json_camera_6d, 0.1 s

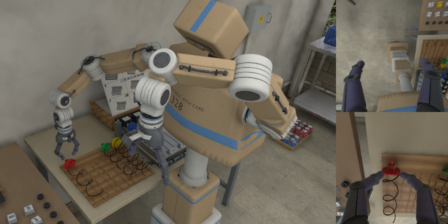R -473 203 1480, -8 83 55, 73 -33 60, 36, tips 0 -26 146, 0 26 147. L -56 149 875, -9 83 55, -69 -45 57, 126, tips 0 75 146, 0 -74 147. Base. Camera 1105, 9 -83 -55
{"right": {"position": [-0.473, 0.203, 1.480], "rotation": [-0.679, -0.454, 0.577, 0.729, -0.327, 0.601], "gripper": 0.036, "thumb": [0.000, -0.026, 0.146], "index": [0.000, 0.026, 0.147]}, "left": {"position": [-0.056, 0.149, 0.875], "rotation": [-0.720, 0.327, -0.612, -0.688, -0.450, 0.569], "gripper": 0.126, "thumb": [0.000, 0.075, 0.146], "index": [0.000, -0.074, 0.147]}, "base": [0.000, 0.000, 0.000]}

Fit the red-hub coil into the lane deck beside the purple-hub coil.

{"right": {"position": [-0.474, 0.207, 1.482], "rotation": [-0.682, -0.453, 0.574, 0.725, -0.321, 0.609], "gripper": 0.036, "thumb": [0.000, -0.026, 0.146], "index": [0.000, 0.026, 0.147]}, "left": {"position": [-0.056, 0.149, 0.876], "rotation": [-0.720, 0.328, -0.611, -0.688, -0.450, 0.569], "gripper": 0.126, "thumb": [0.000, 0.075, 0.146], "index": [0.000, -0.074, 0.147]}, "base": [0.000, 0.000, 0.000]}
